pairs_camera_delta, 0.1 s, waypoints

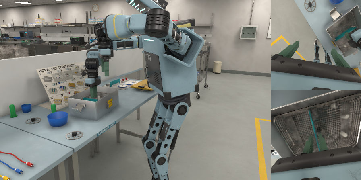R -268 35 1300, -1 96 29, 35 -27 90, 20. L -159 -97 1054, -1 96 28, -29 -27 92, 110. Base. Camera 510, 1 -96 -28

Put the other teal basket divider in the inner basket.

R: position x=+1 y=-23 z=-6 rotation rx=-0.5 ry=+0.4 rz=+0.2 | L: position x=+0 y=+0 z=+0 | base forward=+0 left=+0 turn_left=+0.0
